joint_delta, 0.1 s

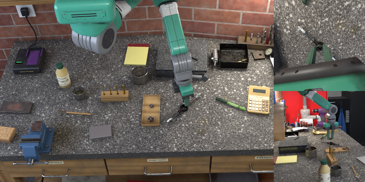R joints -60 98 132 131 -60 -54 -92, 316 47 53, 7 2 -100, 22 -97 -1, 24. Torso joints 457. Base. Camera 248 -1108 1372, -8 68 -73, 100 3 -8

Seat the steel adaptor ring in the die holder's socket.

R476457529540674451406483 B500500500
